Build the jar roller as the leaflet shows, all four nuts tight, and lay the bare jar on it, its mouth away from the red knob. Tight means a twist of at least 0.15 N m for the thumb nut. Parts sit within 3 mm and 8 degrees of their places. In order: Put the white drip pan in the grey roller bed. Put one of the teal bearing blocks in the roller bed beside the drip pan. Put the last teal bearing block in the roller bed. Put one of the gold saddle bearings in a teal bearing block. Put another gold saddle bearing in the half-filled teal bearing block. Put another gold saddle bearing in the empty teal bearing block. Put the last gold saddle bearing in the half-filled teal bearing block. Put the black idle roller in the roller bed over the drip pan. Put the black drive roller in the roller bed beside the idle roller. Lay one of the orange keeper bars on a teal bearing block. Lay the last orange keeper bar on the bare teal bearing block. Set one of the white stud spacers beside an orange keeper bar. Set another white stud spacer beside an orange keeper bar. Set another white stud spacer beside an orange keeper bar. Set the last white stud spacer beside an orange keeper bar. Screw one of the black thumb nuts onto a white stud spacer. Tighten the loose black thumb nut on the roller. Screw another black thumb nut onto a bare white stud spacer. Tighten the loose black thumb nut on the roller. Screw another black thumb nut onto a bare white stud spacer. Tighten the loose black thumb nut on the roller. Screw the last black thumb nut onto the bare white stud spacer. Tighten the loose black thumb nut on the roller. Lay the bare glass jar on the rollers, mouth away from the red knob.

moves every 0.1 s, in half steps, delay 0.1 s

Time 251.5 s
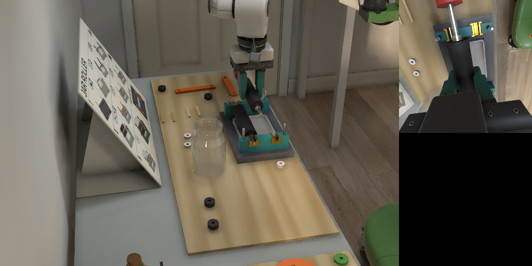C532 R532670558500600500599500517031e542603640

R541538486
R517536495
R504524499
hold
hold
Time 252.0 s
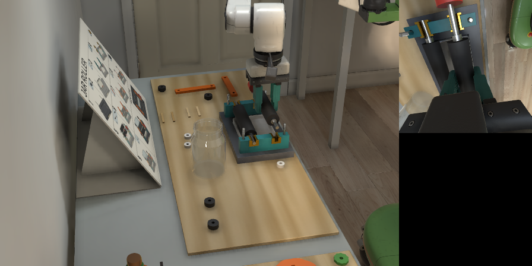C532 R539679555500600500599500517031e540607637

hold
R500512500
R498526502
R498528500
R500520500
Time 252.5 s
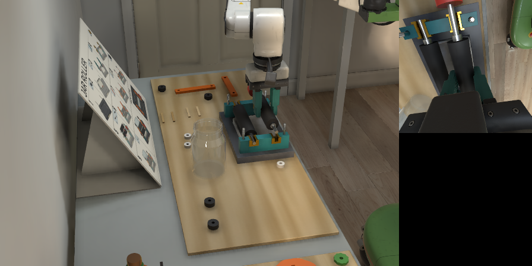C532 R539682556500600500599500517031e539609637

R502516500
R500514500
R500512500
R500512500
hold
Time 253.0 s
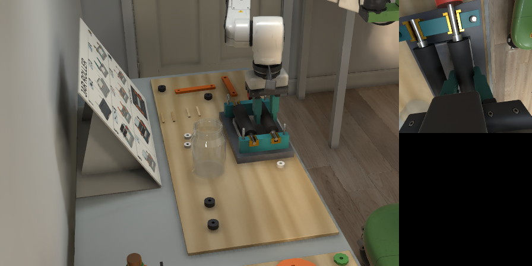C532 R539687556500600500599500517031e539612636

hold
hold
R500500500502500500510
R500500500502500500505
hold
hold
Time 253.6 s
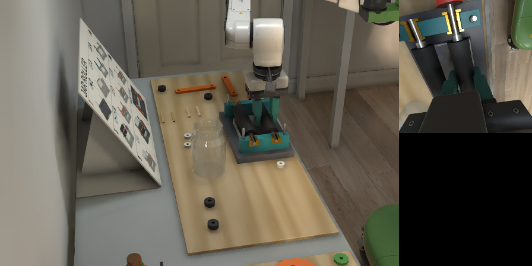C532 R539687555500600501599500517031e538613636

hold
hold
hold
hold
R502474500
R500446500
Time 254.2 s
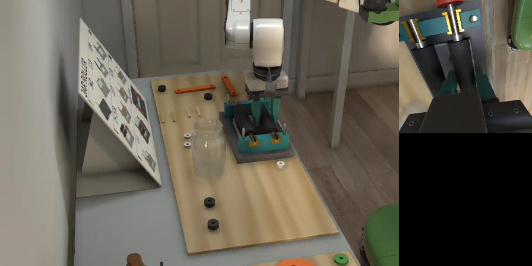C532 R539687555500600501599500517036e538612636

R499418504
R496408514500498500500
R487434547
R477474581498498500497
R470506603
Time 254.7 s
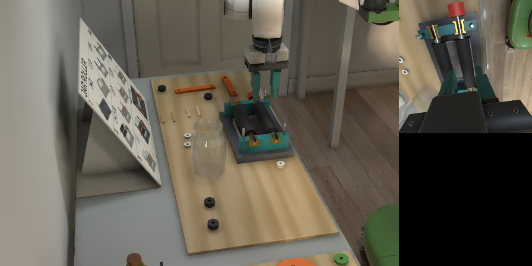C532 R538670560500600501598500518036e544601641

R469520607500498500500
R469528609502498500496
R469528609500498500497
R467528608
R467528606
